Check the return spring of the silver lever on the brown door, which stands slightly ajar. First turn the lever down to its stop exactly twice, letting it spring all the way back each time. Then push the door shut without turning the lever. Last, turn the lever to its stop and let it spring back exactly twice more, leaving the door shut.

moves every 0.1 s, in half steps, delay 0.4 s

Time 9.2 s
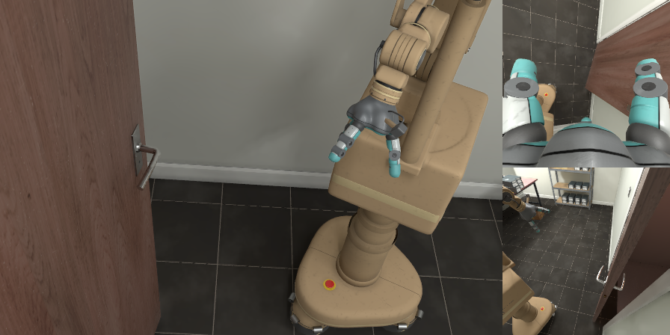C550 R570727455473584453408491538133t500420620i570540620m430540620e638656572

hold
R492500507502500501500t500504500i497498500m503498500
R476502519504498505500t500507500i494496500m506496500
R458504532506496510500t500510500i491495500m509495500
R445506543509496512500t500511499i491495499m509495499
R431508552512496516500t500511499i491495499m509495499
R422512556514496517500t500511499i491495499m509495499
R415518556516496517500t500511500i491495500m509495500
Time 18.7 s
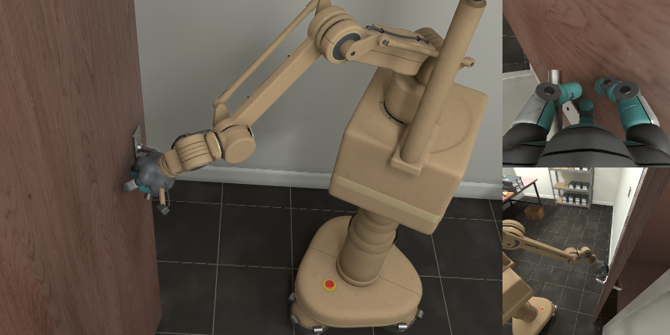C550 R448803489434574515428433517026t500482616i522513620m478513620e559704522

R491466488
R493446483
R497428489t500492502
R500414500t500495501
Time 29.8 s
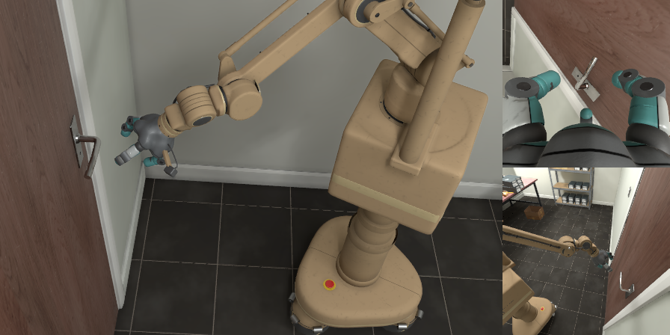C550 R448773490432573501427432501079t500450620i543525619m457525619e570685530

done
